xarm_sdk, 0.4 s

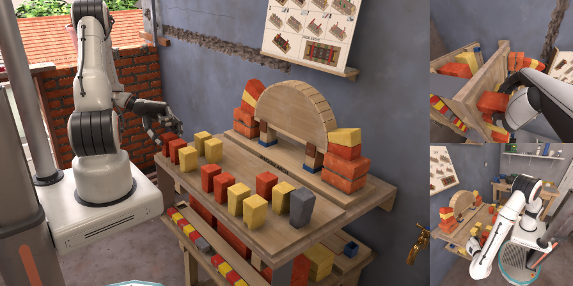R 410 288 82, -1 -79 -61, 100 -1 0, 50, tips 20 31 176, 33 102 178, 9 103 177, -14 57 90, -30 56 81. Base. Camera -155 -823 709, 52 72 -46, 81 -58 -1
arm.set_servo_cartesian([410.0, 288.2, 82.0, 179.6, 52.6, 89.0])
arm.set_gripper_position(310)
arm.move_thumb(20.4, 31.3, 176.1)
arm.move_index(33.3, 102.2, 177.9)
arm.move_middle(8.6, 102.5, 177.5)
arm.move_ring(-14.3, 56.6, 90.0)
arm.move_little(-30.2, 55.8, 81.2)
base.move(0.0, 0.0, 0.0)

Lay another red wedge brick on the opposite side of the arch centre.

arm.set_servo_cartesian([412.7, 288.2, 97.6, 179.9, 52.2, 89.2])
arm.set_gripper_position(217)
arm.move_thumb(25.3, 69.9, 165.2)
arm.move_index(31.3, 81.8, 172.9)
arm.move_middle(7.8, 82.5, 171.5)
arm.move_ring(-14.2, 57.7, 83.5)
arm.move_little(-29.7, 57.6, 75.9)
base.move(-0.1, -0.1, 0.0)
